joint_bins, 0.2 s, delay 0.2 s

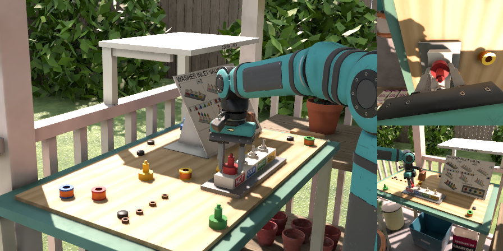R joints 11 -7 111 0 76 39, 571 -95 72, 1 0 -100, 76 65 1, 40. Base. Camera -384 609 517, 83 -49 -27, -51 -86 2

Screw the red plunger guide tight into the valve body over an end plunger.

129 127 129 129 126 206 88 128 128 128
